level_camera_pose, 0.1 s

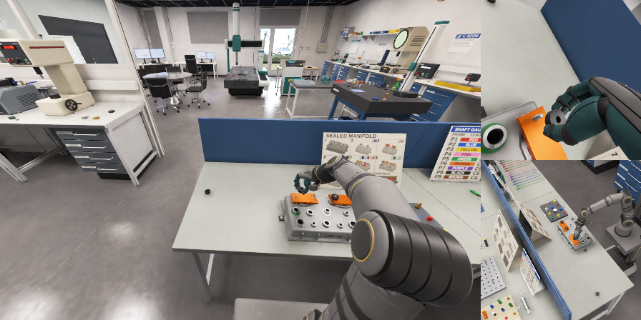R 254 496 471, 0 100 -1, -37 1 93, 21, tips 13 22 105, 20 55 105, 5 57 106. Base. Camera 638, 0 59 81, 100 0 0
R564624368500600499463501593021t500500500i500500500m500500500 B500500500

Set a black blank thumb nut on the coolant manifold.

R579625369501600500441500581005t500515496i499495499m500491497
